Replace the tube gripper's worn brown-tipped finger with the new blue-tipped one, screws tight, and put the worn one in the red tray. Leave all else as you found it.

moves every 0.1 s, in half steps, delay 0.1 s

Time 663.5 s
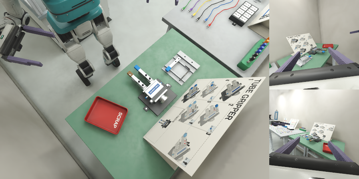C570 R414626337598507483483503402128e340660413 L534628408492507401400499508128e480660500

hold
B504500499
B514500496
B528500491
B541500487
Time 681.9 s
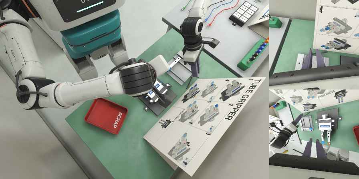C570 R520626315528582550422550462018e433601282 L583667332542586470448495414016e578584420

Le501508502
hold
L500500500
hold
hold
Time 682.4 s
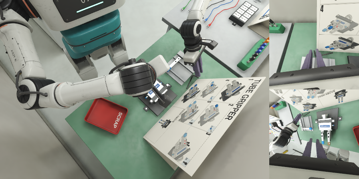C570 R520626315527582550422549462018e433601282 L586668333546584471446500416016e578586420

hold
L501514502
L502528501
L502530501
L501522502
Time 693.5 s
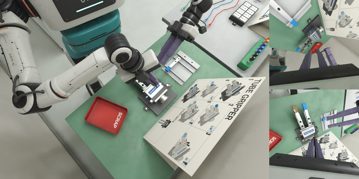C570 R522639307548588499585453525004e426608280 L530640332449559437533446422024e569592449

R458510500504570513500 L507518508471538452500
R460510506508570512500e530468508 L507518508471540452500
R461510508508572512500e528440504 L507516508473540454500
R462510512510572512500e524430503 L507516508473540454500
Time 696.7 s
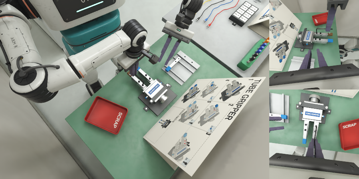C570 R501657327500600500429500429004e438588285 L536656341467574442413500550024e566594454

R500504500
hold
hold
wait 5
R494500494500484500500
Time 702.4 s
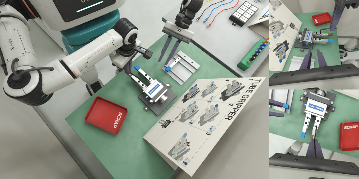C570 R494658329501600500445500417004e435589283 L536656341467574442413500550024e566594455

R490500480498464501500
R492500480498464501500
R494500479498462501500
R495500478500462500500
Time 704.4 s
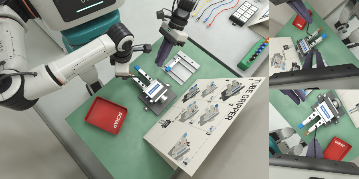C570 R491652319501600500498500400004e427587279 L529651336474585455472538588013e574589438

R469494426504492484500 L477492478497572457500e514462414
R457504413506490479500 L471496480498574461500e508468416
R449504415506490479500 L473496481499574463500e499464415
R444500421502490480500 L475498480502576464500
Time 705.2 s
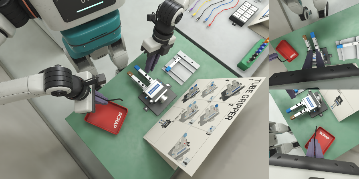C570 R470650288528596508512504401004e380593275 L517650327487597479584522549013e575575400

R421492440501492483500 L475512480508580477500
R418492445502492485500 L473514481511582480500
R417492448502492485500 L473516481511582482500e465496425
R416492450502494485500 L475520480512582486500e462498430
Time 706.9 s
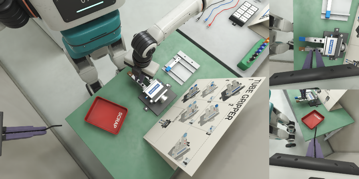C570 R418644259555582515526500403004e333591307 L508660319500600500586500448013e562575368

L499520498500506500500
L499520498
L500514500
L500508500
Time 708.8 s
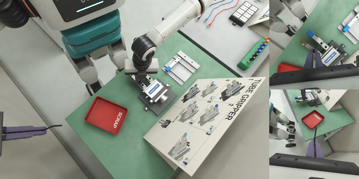C570 R418644259555582515526500403004e333591307 L508664319500600500599500517008e562576367

R500500500 L498500501500394500500
L498500501500394500500e496486499
L498500501500394500500
L498500499498396501500
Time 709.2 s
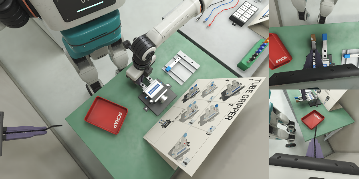C570 R418644259555582515526500403004e333591307 L508664319501600500556500583008e561573367

L498500499499396502500
L498500499499394502500e496486501
L498500499498394501500
L498500499500394500500
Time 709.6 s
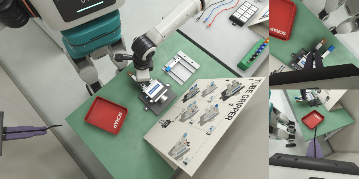C570 R418644259555582515526500403004e333591307 L508664319500600500479500598008e560571367

L498500499498394501500
L498500499498394501500e494484500
L498500499498394501500
L499500498498394501500
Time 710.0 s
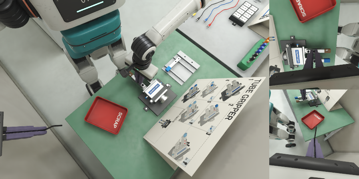C570 R418644259555582515526500403004e333591307 L508664320500600500415500553008e559568367

L499500498498394501500e491484499
L499500498500394500500
L499500498500394500500
L499500498498394501500e489480499
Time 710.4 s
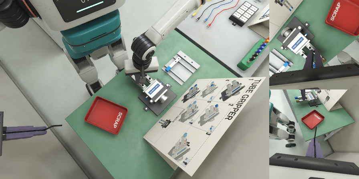C570 R418644259555582515526500403004e333591307 L508664320500600500403500475008e557565366

L499500498498394501500
L499500498500396500500
L499500498500396500500
L499500498500394500500e482476497
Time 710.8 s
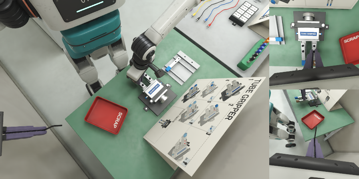C570 R418644259555582515526500403004e333591307 L508664319500600500451500413008e555561366

L499500498500394500500
L499500498500402500510
L500500500500438500505
hold
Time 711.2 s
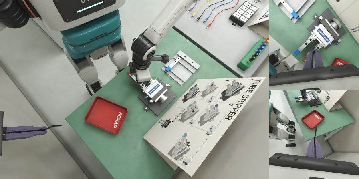C570 R418644259555582515526500403004e333591307 L508664319500600500527500404008e551556366

hold
L501500498
L502500499500500500500
L501500502500502500500
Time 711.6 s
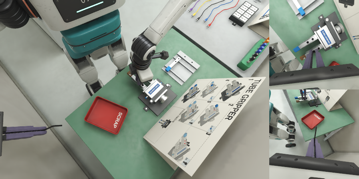C570 R418644259555582515526500403004e333591307 L508664319500600500536500407013e551556365

L501496502500516500500
L500492500500536500500
L500494500500568500500
L500498500500594500500
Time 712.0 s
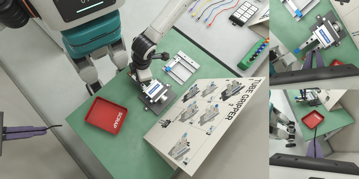C570 R418644259555582515526500403004e333591307 L508663319500600500523500403013e552556366

L500500500500606500500
L500500500500608500500e511516501
L500500500500608500500
L500500500499608498500
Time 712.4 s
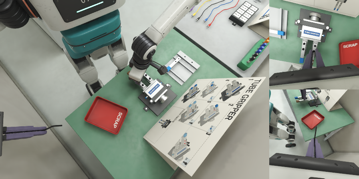C570 R418644259555582515526500403004e333591307 L508663319500600500449500414013e555561367

L499500498498608501500
L500500500500608500500
L500500500500608500500e509514501
L500500500500608500500
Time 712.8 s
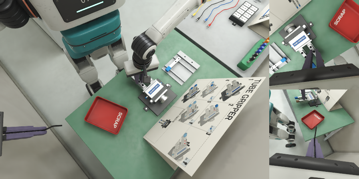C570 R418644259555582515526500403004e333591307 L508663319500600500402500479013e558565367

L500502500500608500500
L500502500500608500500
L500500500500608500500e504510501
L501500502500608500500
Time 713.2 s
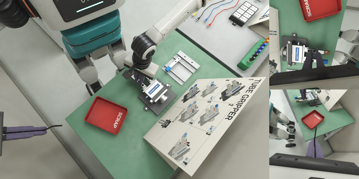C570 R418644259555582515526500403004e333591307 L508663319500600500418500557013e559569367

L500498500500608500500
L500500500500608500500
L500500500500608500500e502510499
L500500500500608500500
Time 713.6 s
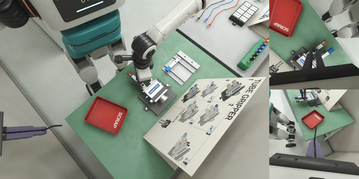C570 R418644259555582515526500403004e333591307 L508663319500600500486500599013e561572368

L500500500500608500500
L500500500500608500500
L500500500499608498500e499508496
L500500500499608498500
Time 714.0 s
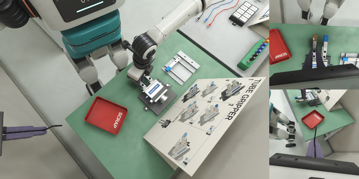C570 R418644259555582515526500403004e333591307 L508663319499600500563501577013e562575368

L500500500502608499500
L500502500502602499500e499508496
L500506500500578500500
L500508500500550500500
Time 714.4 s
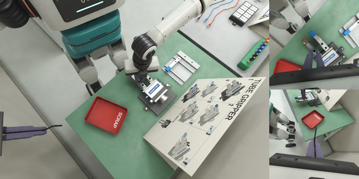C570 R418644259555582515526500403004e333591307 L508663319500600500600500508013e562576368

L500506500500524500500
hold
hold
L500500500500500500487
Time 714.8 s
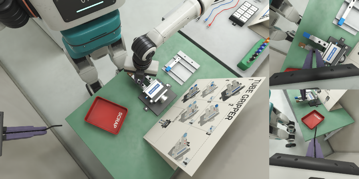C570 R418644259555582515526500403004e333591307 L508664319500600500599500484013e562577367

hold
hold
hold
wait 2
L500500500500492500500
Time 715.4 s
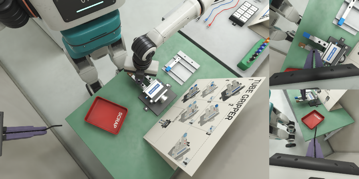C570 R418644259555582515526500403004e333591307 L508664319500600500599500484008e562577367

L500500500500454500500
L500500500500416500500e498488501
L500500500500398500500
L500500500500394500500
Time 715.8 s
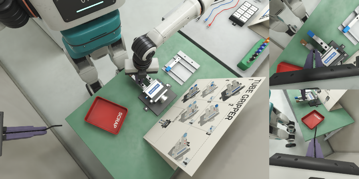C570 R418644259555582515526500403004e333591307 L508664319500600500598500518008e562576367

L500500500500394500500
L498500501500396500500e496486499
L498500499500396500500
L498500499500394500500
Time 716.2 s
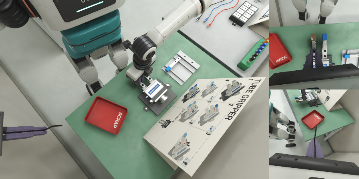C570 R418644259555582515526500403004e333591307 L508664319500600500556500583008e561574367

L498500499500394500500
L498500499498394501500e496488499
L498500499498394501500
L498500499498394501500
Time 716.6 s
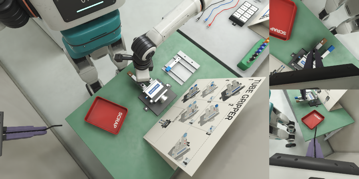C570 R418644259555582515526500403004e333591307 L508664319500600500479500598008e560572367

L498500499498394501500e496486501
L498500499498396501500
L498500499498396501500
L499500498500394500500e493484498
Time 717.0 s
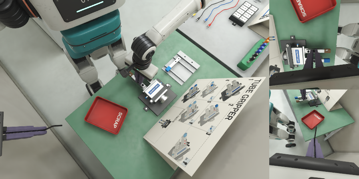C570 R418644259555582515526500403004e333591307 L508664319500600500415500552008e559569367

L499500498500394500500
L499500498498394501500
L499500498498394501500
L499500498500394500500e489480499
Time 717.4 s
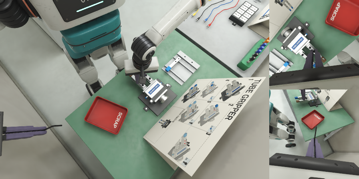C570 R418644259555582515526500403004e333591307 L508664320500600500403500475008e558567367

L499500498500394500500
L499500498500394500500
L499500498500396500500
L499500498500396500500
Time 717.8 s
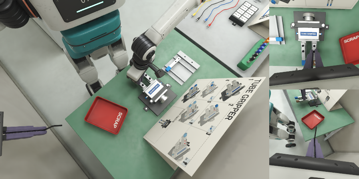C570 R418644259555582515526500403004e333591307 L508664319500600500451500413008e556563366

L499500498500394500500e485474498
L499500498500402500510
L500500500499438498505
hold
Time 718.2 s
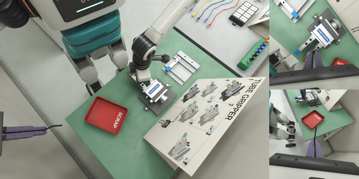C570 R418644259555582515526500403004e333591307 L508664319500600500527500404008e553558366

L500500500500498500500
hold
hold
L500500500500502500500
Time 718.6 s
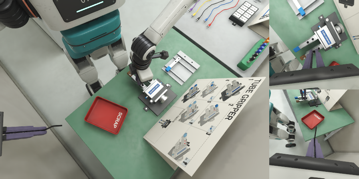C570 R418644259555582515526500403004e333591307 L508664319500600500536500407013e552557366

L500496500500516500500
L500494500500536500500
L500496500500568500500
L500498500500594500500
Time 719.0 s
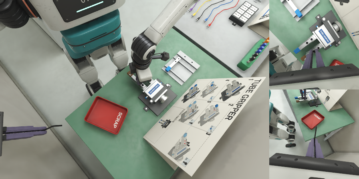C570 R418644259555582515526500403004e333591307 L508663319500600500523500403013e553558366

L502500499500604500500
L500500500500608500500
L500500500500608500500
L500500500500608500500e507510502
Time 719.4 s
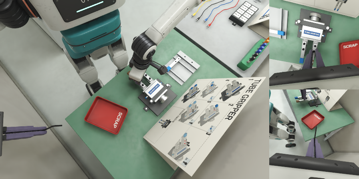C570 R418644259555582515526500403004e333591307 L508663319500600500449500414013e556563367

L500500500500608500500
L500500500500608500500
L500500500500608500500
L500500500500608500500
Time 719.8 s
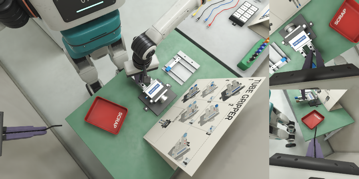C570 R418644259555582515526500403004e333591307 L508663319500600500402500478013e558566367

L500500500500608500500
L500500500500608500500e504510501
L500500500500608500500
L500500500500608500500
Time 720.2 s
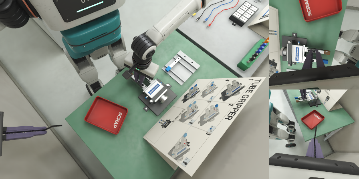C570 R418644259555582515526500403004e333591307 L508663319500600500418500557013e560570367

L500500500500608500500
L500500500500608500500e502508499
L500500500500608500500
L500500500500608500500
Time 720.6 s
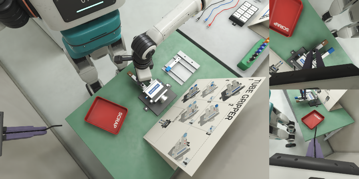C570 R418644259555582515526500403004e333591307 L508663319500600500486500599013e561572367

L500502500500608500500
L500500500500608500500e499506498
L500500500502608499500
L500500500500608500500
